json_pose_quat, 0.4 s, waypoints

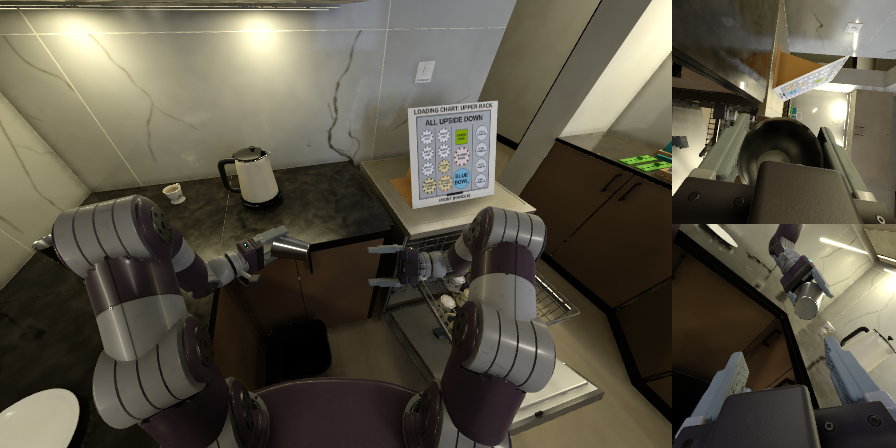R 407 -104 945, 1 100 -6, 59 4 80, 83. L 470 158 983, 70 -70 -14, 1 -19 98, 71. Base. Head 0 43. Camera 25 0 1465, 73 0 -68, 0 -100 0
{"right": {"position": [0.407, -0.104, 0.945], "rotation": [0.212, -0.228, -0.691, -0.653], "gripper": 0.083}, "left": {"position": [0.470, 0.158, 0.983], "rotation": [0.590, 0.715, 0.242, 0.288], "gripper": 0.071}, "base": [0.000, 0.000, 0.000], "head": [0.001, 0.751]}

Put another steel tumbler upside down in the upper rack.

{"right": {"position": [0.375, -0.053, 0.986], "rotation": [0.211, -0.142, -0.645, -0.720]}, "left": {"position": [0.411, 0.074, 0.988], "rotation": [0.707, 0.650, 0.215, 0.179], "gripper": 0.061}}
